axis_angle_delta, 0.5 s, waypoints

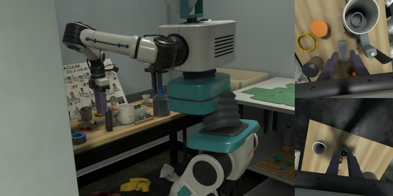R 430 -243 84, 0 0 -100, -100 4 0, 21. L 474 145 77, 0 0 -100, -93 35 0, 42. Base. Camera -576 1148 512, 59 -76 -25, -80 -60 -6

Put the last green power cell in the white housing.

right position: 0.0 0.0 1.9; rotation: 0.97 -0.22 -0.12 0.1; gripper: 0.0
base: 0.0 0.0 0.0
